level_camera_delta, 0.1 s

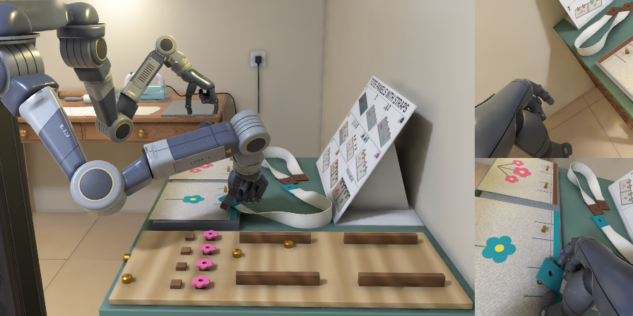R -21 452 1049, -35 94 0, 38 14 91, 29, tips 16 16 107, 16 77 107, 6 43 74, -10 40 66, -21 40 59. L -118 345 1602, 0 100 0, -100 0 5, 46, tips 15 -5 124, 15 -89 125, 6 -44 74, -10 -40 66, -21 -39 59. Base. Camera 473, 0 30 95, 100 1 0

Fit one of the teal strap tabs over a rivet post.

R500500500497508504501t500499500i500500500m500500500l500500500 L500500500500500500499t500500500i500500500m500500500r500500500l500500500 B500500500
